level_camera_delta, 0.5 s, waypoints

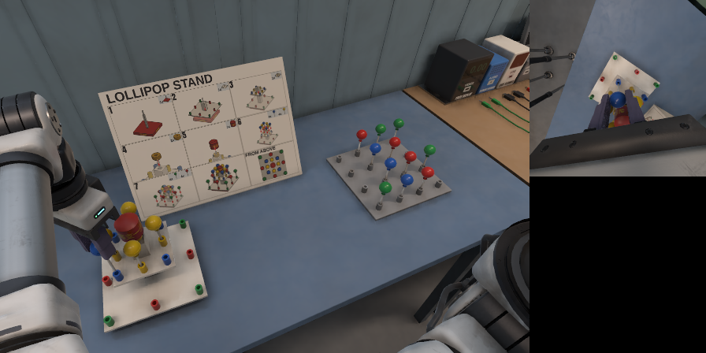R -265 438 278, 1 100 -4, -91 3 40, 27. Base. Camera 636, -1 72 70, 100 2 0

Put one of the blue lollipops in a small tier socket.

R500521500499500499496 B500500500
